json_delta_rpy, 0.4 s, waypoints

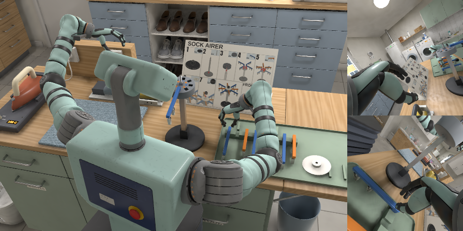R 528 -75 966, -2 7 -100, -23 97 7, 19, tips 13 24 105, 20 55 105, 5 56 105. L 516 428 1215, 4 -54 -84, -64 63 -43, 48, tips 13 -9 104, 18 -70 105, 3 -70 105. Base. Camera -454 -434 1879, 65 41 -64, 48 -87 -7

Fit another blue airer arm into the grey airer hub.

{"right": {"position": {"x": -1.0, "y": -3.8, "z": -29.0}, "rotation": {"roll": 4.5, "pitch": 1.4, "yaw": -0.1}, "thumb": {"thumb_x": 0.1, "thumb_y": -0.2, "thumb_z": 0.0}, "index": {"index_x": 0.0, "index_y": -0.6, "index_z": 0.0}, "middle": {"middle_x": 0.0, "middle_y": -0.8, "middle_z": 0.0}}, "left": {"position": {"x": 0.1, "y": -0.3, "z": 0.0}, "thumb": {"thumb_x": 0.1, "thumb_y": 0.3, "thumb_z": 0.0}, "index": {"index_x": 0.0, "index_y": -0.1, "index_z": 0.0}, "middle": {"middle_x": 0.0, "middle_y": -0.1, "middle_z": 0.5}}}
